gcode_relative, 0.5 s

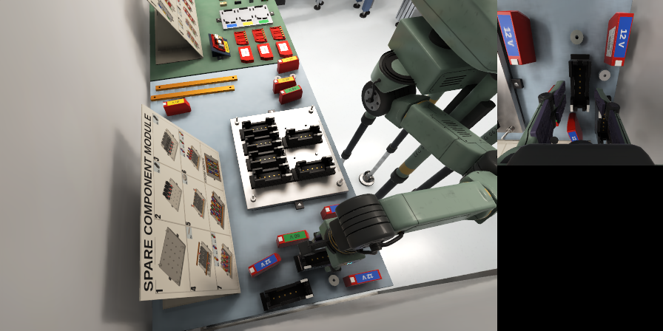R 541 399 942, 0 0 -100, -1 100 0, 50. Base. Camera 734 491 1596, -8 -48 -87, -98 19 -2

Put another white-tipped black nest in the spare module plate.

G91 G1 X-0.2 Y-0.5 Z-43.7
